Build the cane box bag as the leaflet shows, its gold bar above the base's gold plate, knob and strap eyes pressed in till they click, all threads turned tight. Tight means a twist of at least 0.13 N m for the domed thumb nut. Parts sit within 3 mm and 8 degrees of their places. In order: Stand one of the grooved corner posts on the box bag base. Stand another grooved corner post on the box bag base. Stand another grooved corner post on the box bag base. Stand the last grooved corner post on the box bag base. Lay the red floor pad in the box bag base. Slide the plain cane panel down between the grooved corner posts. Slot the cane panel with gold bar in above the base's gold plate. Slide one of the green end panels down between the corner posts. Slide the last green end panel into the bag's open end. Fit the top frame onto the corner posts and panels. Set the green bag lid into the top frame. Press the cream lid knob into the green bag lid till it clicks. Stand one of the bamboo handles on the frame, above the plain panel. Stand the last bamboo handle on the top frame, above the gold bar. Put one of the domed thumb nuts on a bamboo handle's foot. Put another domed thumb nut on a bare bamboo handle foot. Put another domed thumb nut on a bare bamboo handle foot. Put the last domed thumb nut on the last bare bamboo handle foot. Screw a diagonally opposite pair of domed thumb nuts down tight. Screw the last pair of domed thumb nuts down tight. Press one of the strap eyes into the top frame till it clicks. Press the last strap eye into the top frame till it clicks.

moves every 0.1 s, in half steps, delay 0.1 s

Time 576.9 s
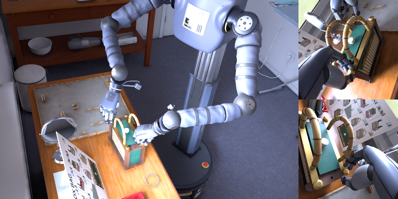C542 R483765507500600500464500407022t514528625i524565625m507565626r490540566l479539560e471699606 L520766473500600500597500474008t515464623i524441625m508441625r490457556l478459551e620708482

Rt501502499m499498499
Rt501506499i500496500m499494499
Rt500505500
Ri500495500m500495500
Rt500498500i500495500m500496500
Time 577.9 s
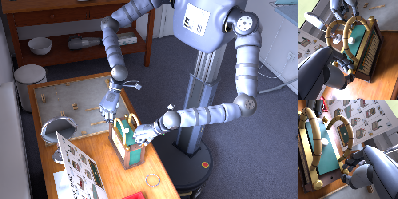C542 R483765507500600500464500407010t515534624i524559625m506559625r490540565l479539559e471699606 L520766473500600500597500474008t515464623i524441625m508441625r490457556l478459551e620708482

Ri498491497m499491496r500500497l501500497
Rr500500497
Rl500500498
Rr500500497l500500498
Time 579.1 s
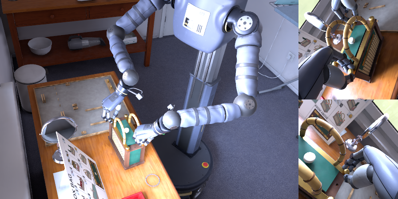C542 R483766507500600499414500450006t510536624i524558625m506557624r490541557l478541552e482708596 L520766473500600500597500474008t515464623i525441625m508441625r490457556l478459551e619708482

R504498498502546499500t511523490i497488495m500490495
R504498498500520500500r500502499
Rt514523491m499489494
hold
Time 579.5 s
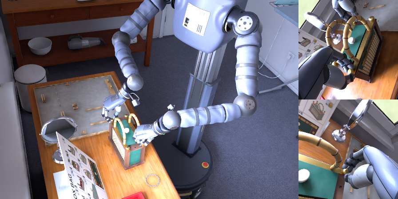C542 R483766507500600500403500474006t508536623i524557625m507557625r490542556l478542551e487710592 L520766473500600500597500474008t515464623i525441625m508441625r490457556l478459551e619708482

hold
Rt516524490i497488495
hold
R504498498
hold
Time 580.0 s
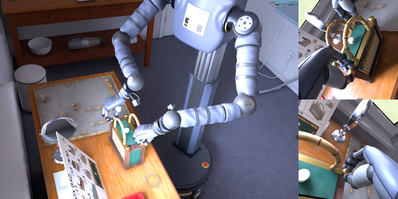C542 R483765507500600500404500474007t510536623i524558625m507558625r490543556l478542551e487710592 L520766473500600500597500474008t515464623i525441625m508441625r490457556l478459551e620708482

Rt515524490i497487495m499488494
R501498497
hold
Rt508518494i498491497m499491496
Rt502505499i499497499m500497499
Rt500499500i500501500m500501500
Rt500498500i500503500m500502500
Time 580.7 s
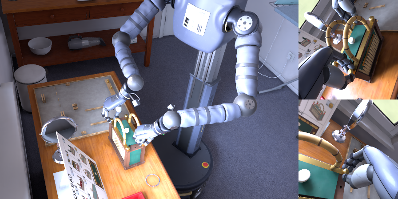C542 R483765506500600500404500474010t513533624i524558625m506559625r490543556l478542551e487710592 L520766473500600500597500474008t515465623i525441625m508441625r490457556l478459551e620708482

R502498499500492500500t501497500i500504500m500503500
R501498502500462500500t501496500i500505500m500504500e470486526
R501498502500434500500m500505500r500499502l500499501
R499500503499420498500t501498500r500498506l501498505
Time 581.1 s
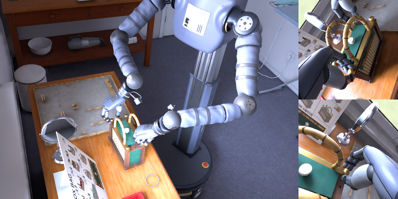C542 R483765506500600500414500449019t514529624i524563625m506564625r490543556l478541551e481708596 L520766473500600500597500474008t515464623i525441625m508441625r490457556l478459551e620708482

R499500503499416498500m500501500r500499505l500499504e450462550
R500500504500416500500i499501500r500499503l500499503
R499500503500426500500r500498503l501498503
R499498503499456498500r500498503l501499503
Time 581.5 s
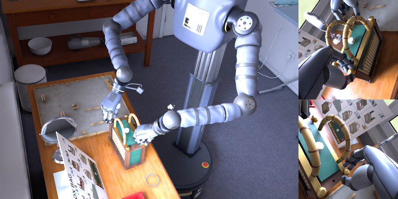C542 R483765506499600500458500409021t515529624i524565625m506565625r490540562l478539556e472700605 L520766473500600500597500474008t515465623i525441625m508441625r490457556l478459551e620708482

Rr500500502
Rr500500502l500500501
R498500501500500500500l500500501 Lt503478491i497508498m497516492
Rr500500502l500500501
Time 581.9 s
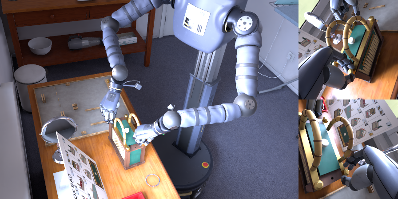C542 R483765506500600500464500407021t515529624i523565625m506565625r490539565l479538559e471699606 L520766473500600500597500474008t515464623i525442625m507442625r490457556l478459551e620708482

Rr500501501
Li498508497m501513493
Rt500505500i500496500m500495500
hold
